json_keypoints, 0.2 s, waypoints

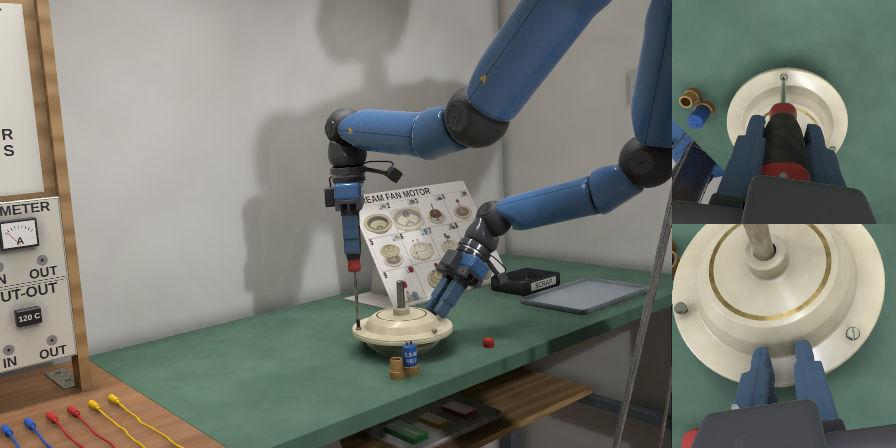R 507 -111 64, 35 58 -74, 86 -51 1, 19. L 617 20 211, 0 0 -100, 45 -89 0, 30. Base. Camera -80 1169 438, 53 -84 -14, -85 -53 -6
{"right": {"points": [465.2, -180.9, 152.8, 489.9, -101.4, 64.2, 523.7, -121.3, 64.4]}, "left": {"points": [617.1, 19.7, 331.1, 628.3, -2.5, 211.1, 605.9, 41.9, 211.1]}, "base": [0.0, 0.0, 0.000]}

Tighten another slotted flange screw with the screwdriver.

{"right": {"points": [465.9, -180.1, 149.8, 490.1, -100.7, 60.9, 524.1, -120.7, 61.1]}, "left": {"points": [617.3, 18.7, 325.8, 616.9, 8.5, 205.8, 617.7, 28.8, 205.8]}}
